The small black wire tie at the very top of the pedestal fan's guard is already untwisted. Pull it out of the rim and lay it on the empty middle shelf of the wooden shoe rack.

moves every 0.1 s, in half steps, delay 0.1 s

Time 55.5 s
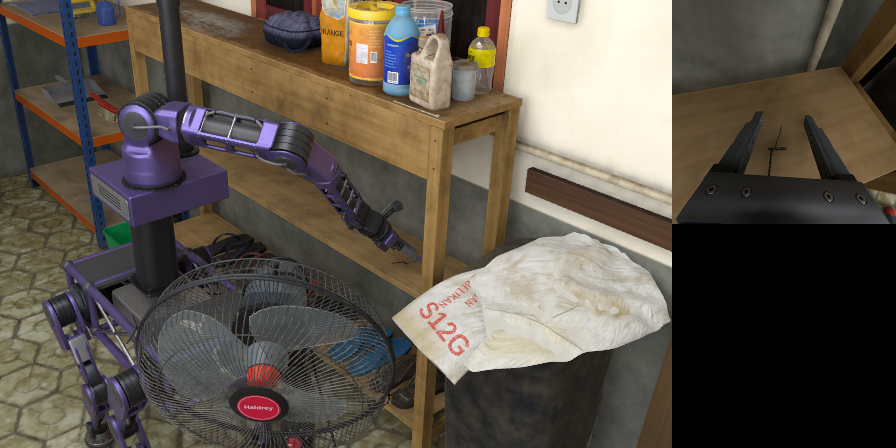C527 R559770723571566524532500405067e475663662

R443452481
R425458474
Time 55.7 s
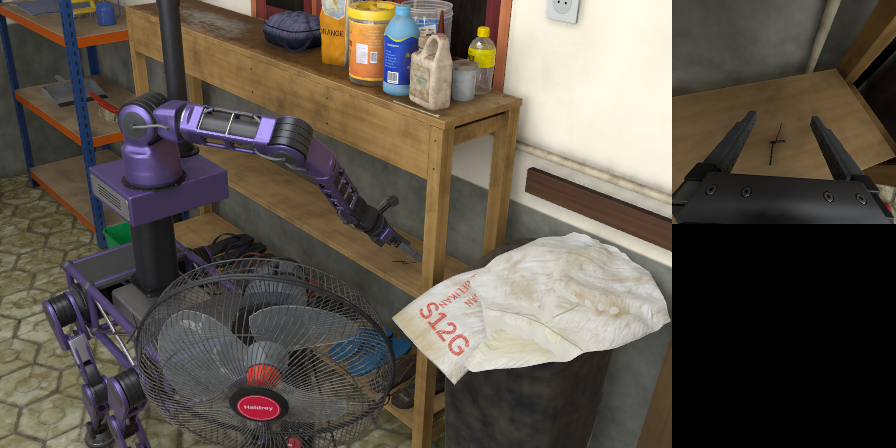C527 R557766722571566524532500405080e474657659

R416464471e480456449
R415470469e478462453
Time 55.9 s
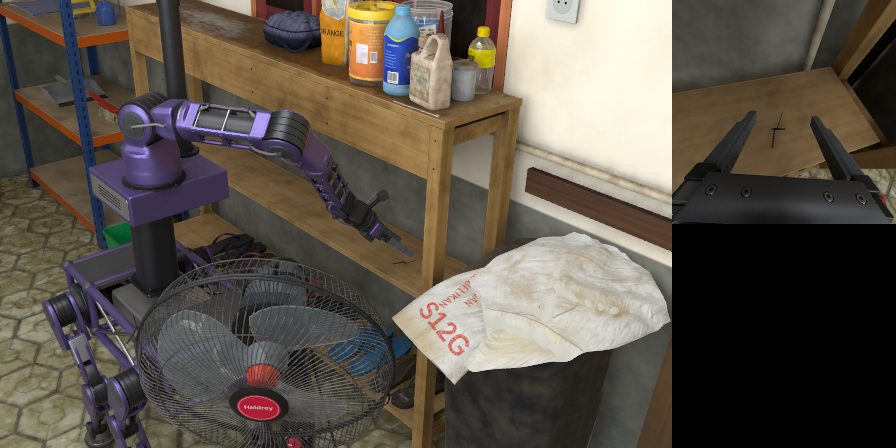C527 R547760719571566524532500405080e472652653

R422476474e477472455
R436482479e480478463
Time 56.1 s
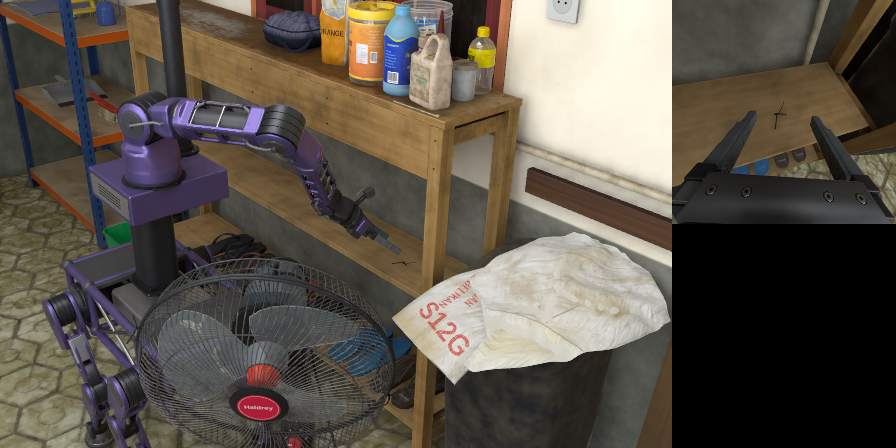C527 R538757716571566524532500405080e470647648

R457486486e487484479
R473492490e491490486
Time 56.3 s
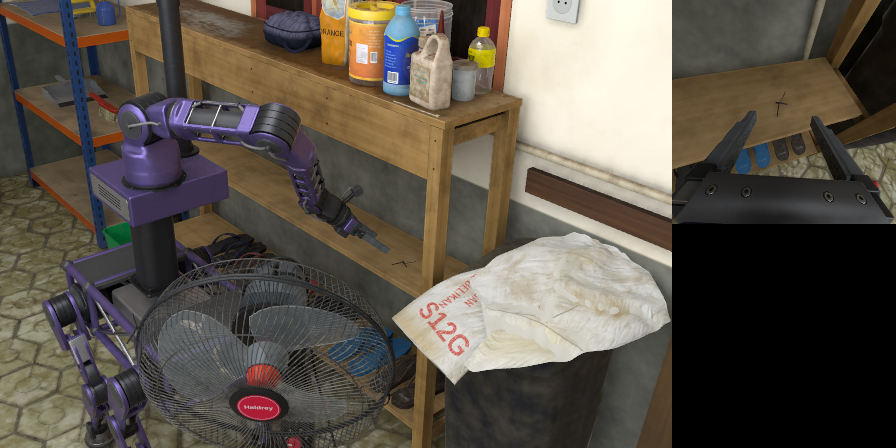C527 R530754713571566524532500405080e467645643

R489496494e496496493
Re499498499
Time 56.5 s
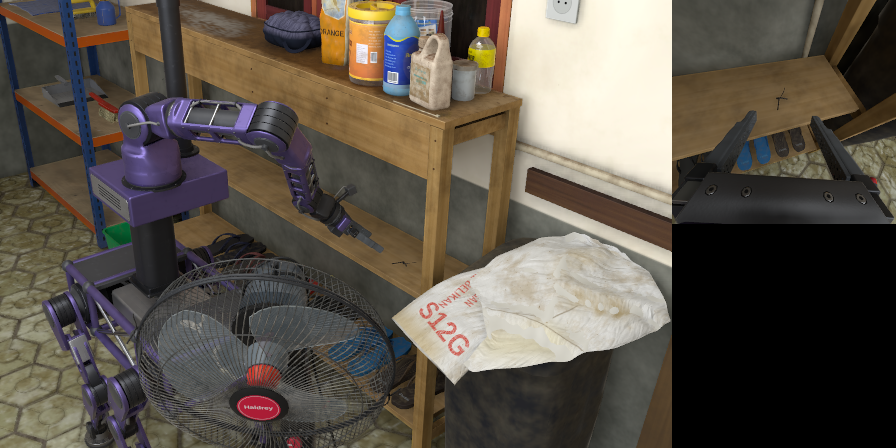C527 R527753712571566524532500405080e466644642

hold
hold
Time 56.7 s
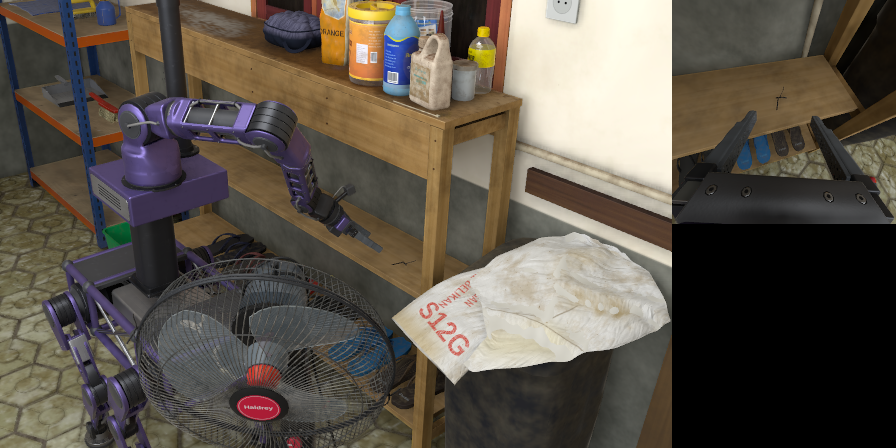C527 R527753712571566524532500405080e466644642

hold
hold
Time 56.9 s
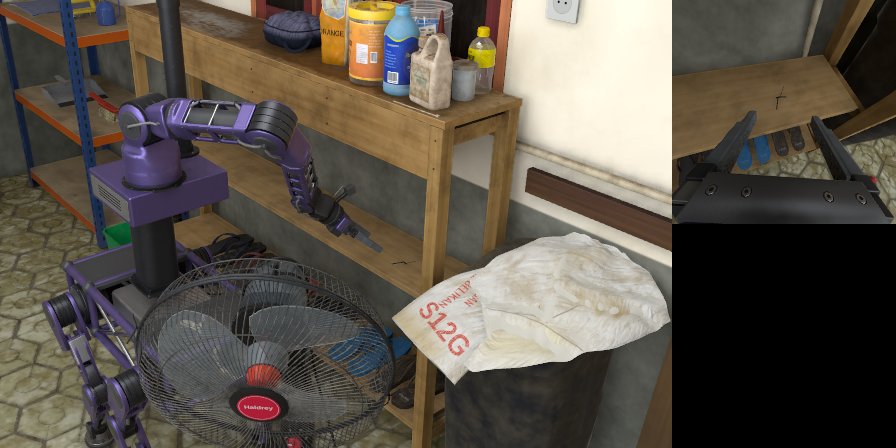C527 R527753712571566524532500405080e466644642

hold
hold
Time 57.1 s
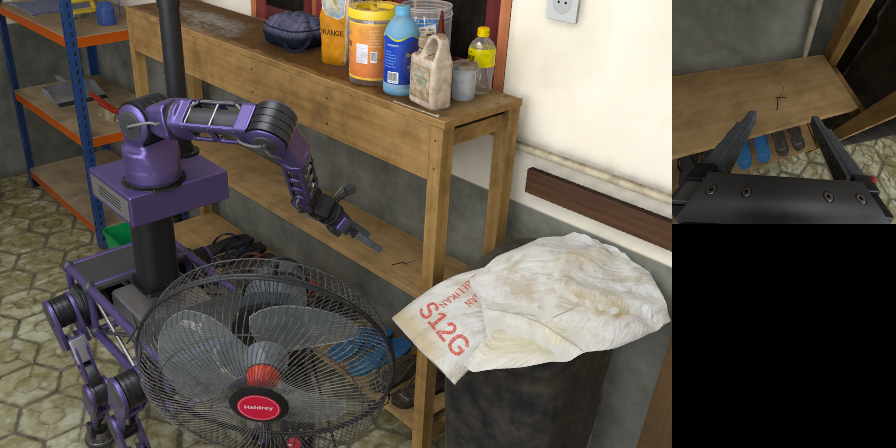C527 R527753712571566524532500405080e466644642

hold
hold
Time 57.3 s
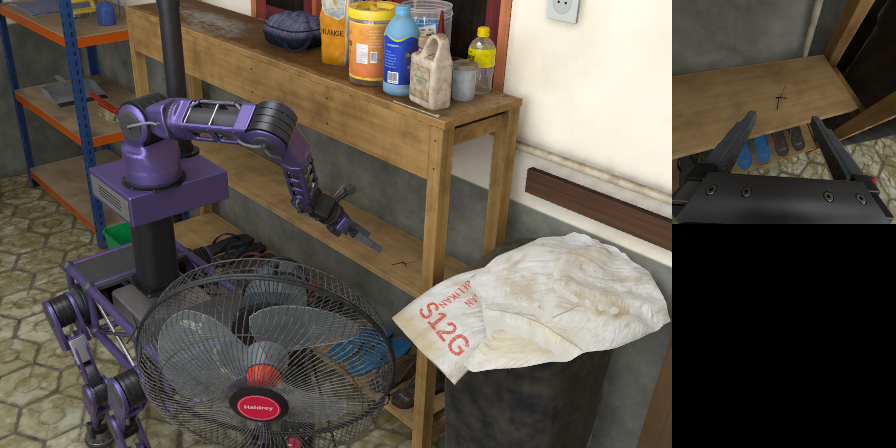C527 R527753712571566524532500405080e466644642

hold
hold
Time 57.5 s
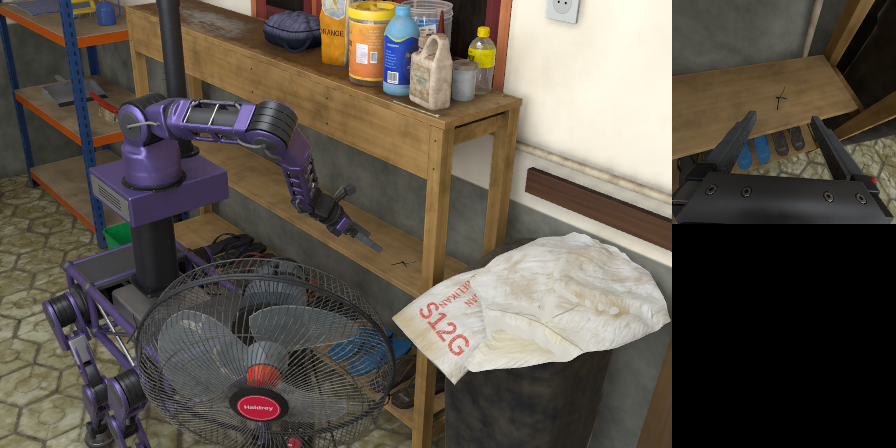C527 R527753712571566524532500405080e466644642

hold
hold
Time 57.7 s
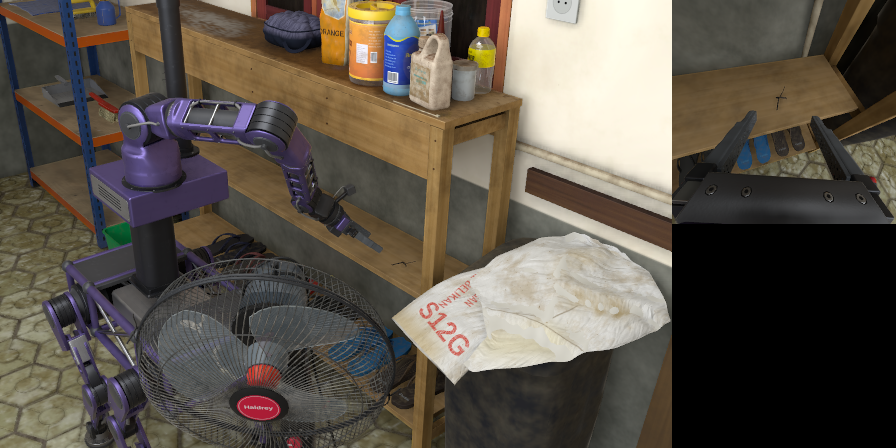C527 R527753712571566524532500405080e466644642

hold
hold
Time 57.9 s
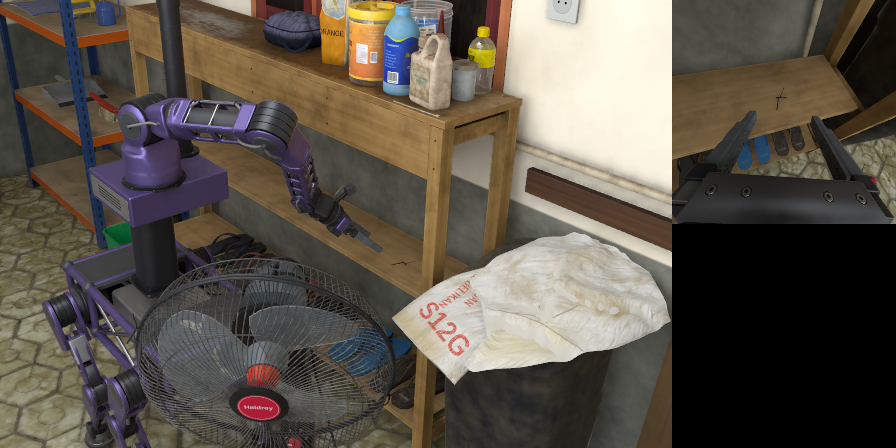C527 R527753712571566524532500405080e466644642

hold
hold
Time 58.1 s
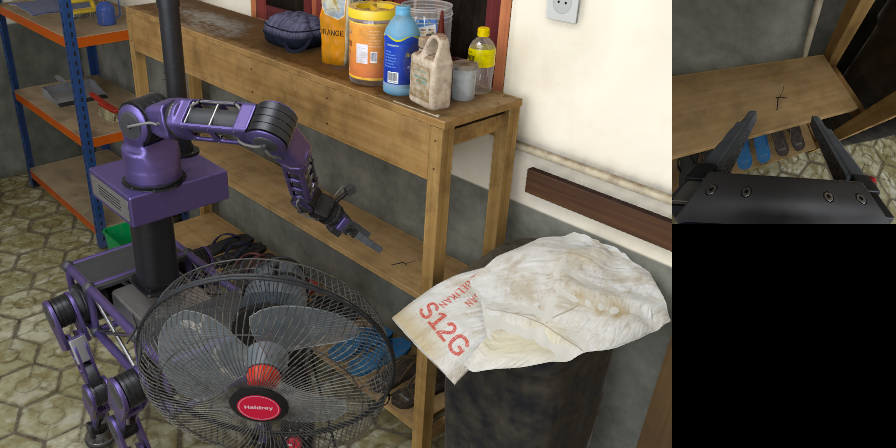C527 R527753712571566524532500405080e466644642

hold
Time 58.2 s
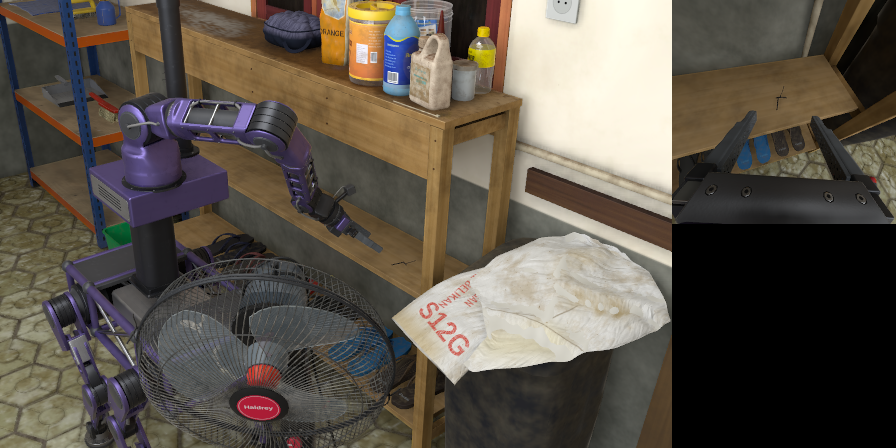C527 R527753712571566524532500405080e466644642

hold
hold
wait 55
done
